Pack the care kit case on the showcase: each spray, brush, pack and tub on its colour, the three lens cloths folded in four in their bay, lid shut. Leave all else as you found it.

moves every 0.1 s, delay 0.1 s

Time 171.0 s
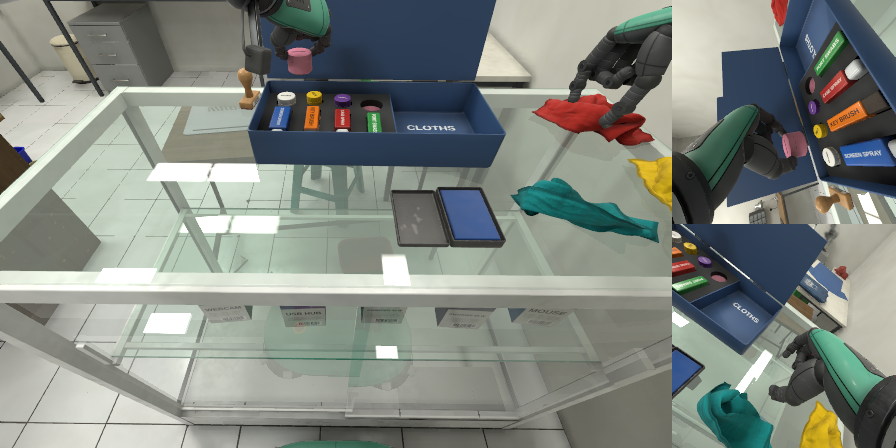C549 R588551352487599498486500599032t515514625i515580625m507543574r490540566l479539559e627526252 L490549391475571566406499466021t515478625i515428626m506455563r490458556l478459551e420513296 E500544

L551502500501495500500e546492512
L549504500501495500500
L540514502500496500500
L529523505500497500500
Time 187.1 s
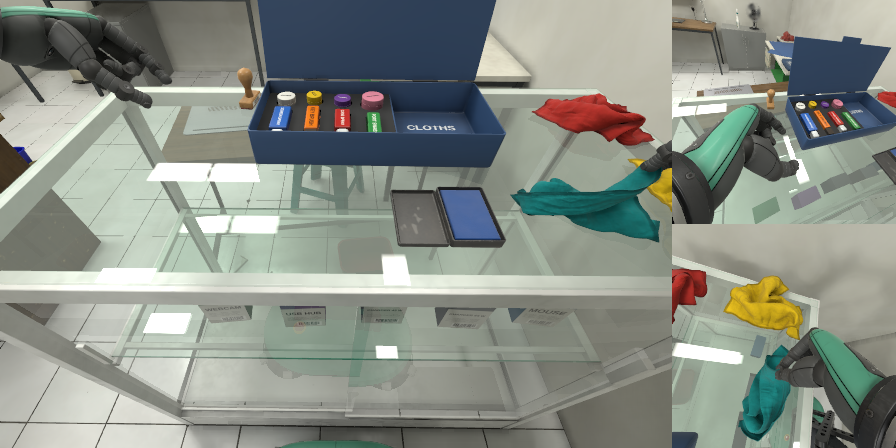C549 R602556331472592529591535477000t513540626i517549625m506545563r490543556l478542551e628526249 L440546351571571500500500400030t515484625i515422626m506456574r490460566l478461559e376530249 E500544

R497475509505485498500
R497474509506485498500
R497474509506486498500
R497474509506486499500t504523492
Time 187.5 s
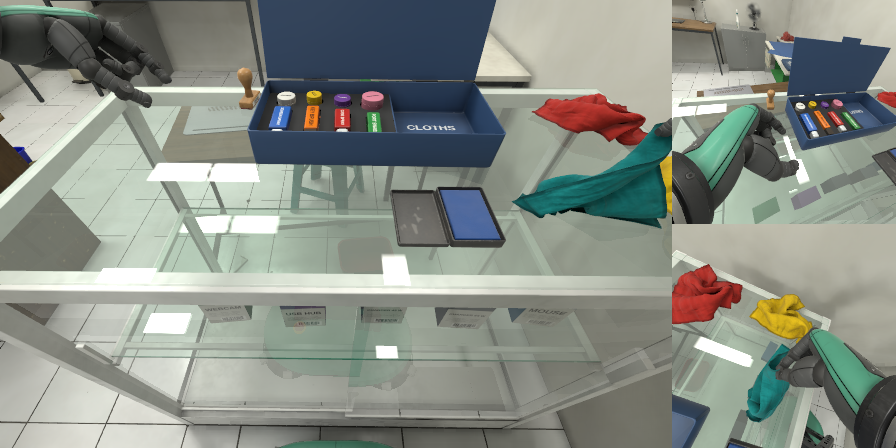C549 R601546335469590529595532500000t512540626i517549625m506545563r490543556l478542551e628525249 L440546351570571500500500400030t515484625i515422626m506456574r490460566l478461559e376530249 E500544

R497475509506486499500
R497475509506485498500
R497474508506485498500
R497474508506486499500t505524492i504480491
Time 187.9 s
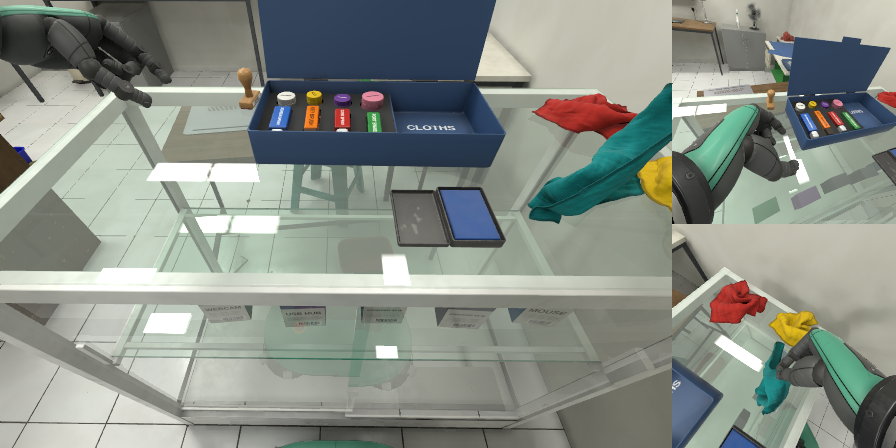C549 R599533339464589529592529526000t511541626i517549625m506545563r490543556l478542551e627523249 L440546351570571500500500400030t515484625i515422626m506456574r490460566l478461559e376530249 E500544

R496473508507486499500
R496472507507486499500
R496471506508486499500
R496471506508486499500
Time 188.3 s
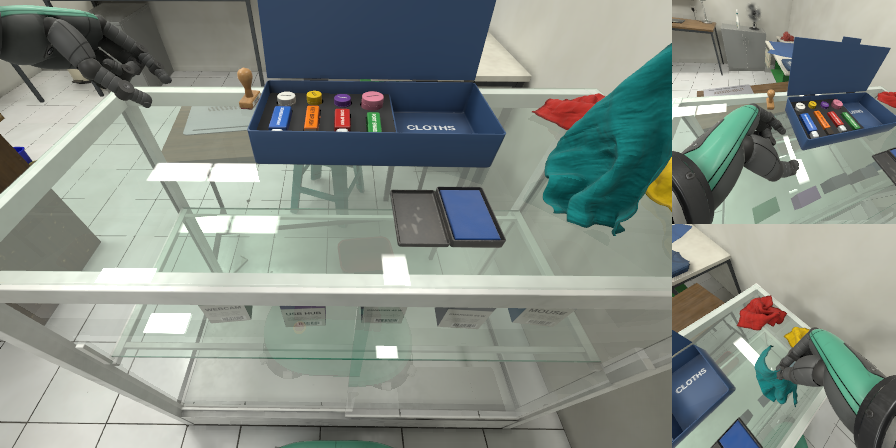C549 R597522342459586530585524547000t510542625i517549625m506545563r490543556l478542551e627521250 L440546351570571500500500400030t515484625i515422626m506456574r490460566l478461559e376530249 E500544

R495470505509487500500e499493498
R495469504509487500500
R495469503509487500500
R495469504509487500500
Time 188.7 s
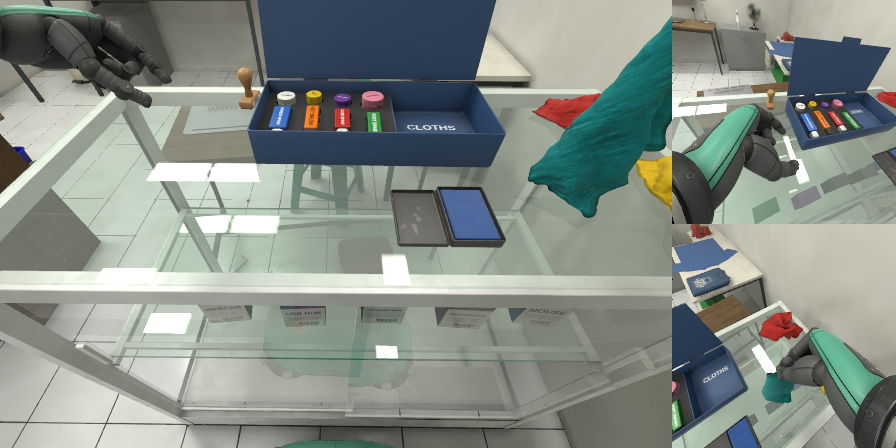C549 R595509344453582532574516565000t510542625i517549625m506545563r490543556l478542551e626519250 L440546351570571500500500400030t515484625i515422626m506456574r490460566l478461559e376530249 E500544

R495469504509488500500
R494469504509488501500
R492469504510487501500t507523492
R487471504509487501500
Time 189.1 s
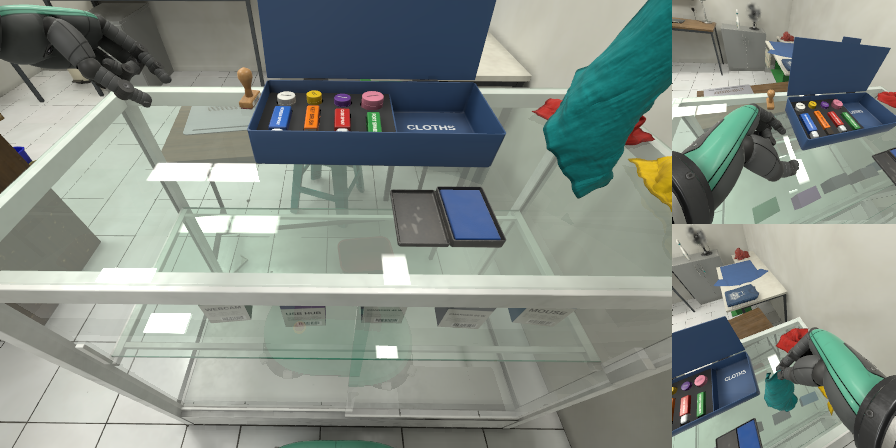C549 R592497345447578533562509578000t509542625i517548625m506545563r490543556l478542551e625516251 L440546351570571500500500400030t515484625i515422626m506456574r490460566l478461559e376530249 E500544

R480473504508487501500
R472476504508487502500
R463482504506488503500
R457488504504489503500e494491509
